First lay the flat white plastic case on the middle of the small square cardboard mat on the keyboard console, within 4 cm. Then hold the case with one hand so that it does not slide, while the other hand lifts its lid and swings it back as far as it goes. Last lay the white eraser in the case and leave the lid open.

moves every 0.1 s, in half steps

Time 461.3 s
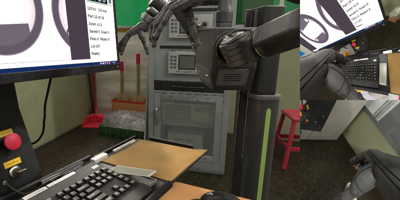C513 R485512505500600500400500493081t513490603i518589604m503590605r489590602l476588586e520445579 L514500403500600500600500507081t513510603i518411604m503411605r489410602l476412586e607483408

R502498502 L502498502
Lm500501500
Li498500500m500516499r500509501l500502501
Li497500500m500537488r500536496l502520506
Li496500500m501547468r502553473l505545497
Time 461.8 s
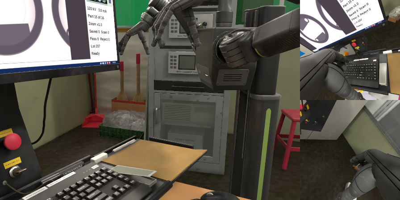C513 R485512505500600500400500493081t513490603i518589604m503590605r489590602l476588586e520445579 L514500403500600500600500507073t513510603i515411604m503439599r489435601l478425591e607483408

Li497500500m502535463r502543457l506551473
Lm501515474r502519463l503531461
Ll501510471
Lm500501495l500500487
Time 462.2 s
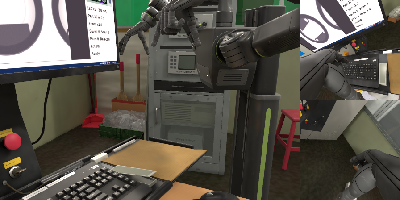C513 R485512505500600500400500493081t513490603i518589604m503590605r489590602l476588586e520445579 L514500403500600500600500507061t513511603i513411604m505464566r491467559l482468554e607483408

Lm500500496r500500496l501500495
Rt506503501i500503499m500501500
Rt531522501i501508497m500508499r500503499
Rt548548489i503520488m500521494r499511496l498504498
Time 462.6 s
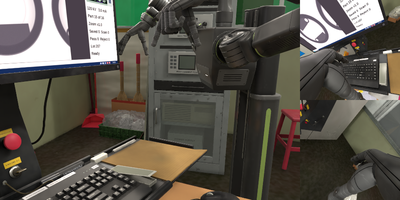C513 R485512505500600500400500493081t533501605i518594602m503595605r489592602l476588586e520445579 L514500403500600500600500507061t513511603i513411604m505464563r491467556l482468550e607483408

Rt542569472i504526481m500528489r497523487l495508494
Rt509574461i504523481m500525486r496526483l492513488
Rt488552470i502514487m500518487l492512488
Ri501504496m501508493l495506494
